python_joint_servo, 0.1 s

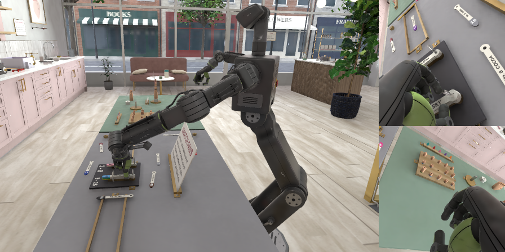R joints 88 88 -79 119 81 -63 22, 431 -367 268, 1 0 -100, 98 20 1, 8, tips 18 30 107, 18 63 108, 6 43 74, -10 41 66, -21 39 60. L joints 56 73 -84 62 137 -56 -93, 426 495 23, 0 0 -100, -53 85 0, 9, tips 17 -30 106, 18 -64 108, 6 -43 74, -10 -40 65, -22 -39 59. Torso joints 460. Base. Camera -158 1262 561, 36 -88 -32, -92 -39 2
right.servo_j([1.528, 1.540, -1.372, 2.076, 1.413, -1.091, 0.380])
right.gripper.move(0.008)
right.move_thumb(0.018, 0.030, 0.107)
right.move_index(0.018, 0.063, 0.108)
right.move_middle(0.006, 0.043, 0.074)
right.move_ring(-0.010, 0.041, 0.066)
right.move_little(-0.021, 0.039, 0.060)
left.servo_j([0.974, 1.272, -1.467, 1.085, 2.389, -0.979, -1.628])
left.gripper.move(0.009)
left.move_thumb(0.017, -0.030, 0.106)
left.move_index(0.018, -0.064, 0.108)
left.move_middle(0.006, -0.043, 0.074)
left.move_ring(-0.010, -0.040, 0.065)
left.move_little(-0.022, -0.039, 0.059)
torso.move(0.460)
base.move(0.000, 0.000, 0.000)

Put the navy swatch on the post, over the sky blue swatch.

right.move_thumb(0.018, 0.029, 0.107)
right.move_middle(0.006, 0.044, 0.074)
right.move_ring(-0.010, 0.041, 0.065)
right.move_little(-0.021, 0.039, 0.059)
left.servo_j([0.978, 1.277, -1.466, 1.092, 2.386, -0.980, -1.622])
left.move_thumb(0.017, -0.030, 0.107)
left.move_middle(0.006, -0.044, 0.073)
left.move_little(-0.021, -0.039, 0.059)
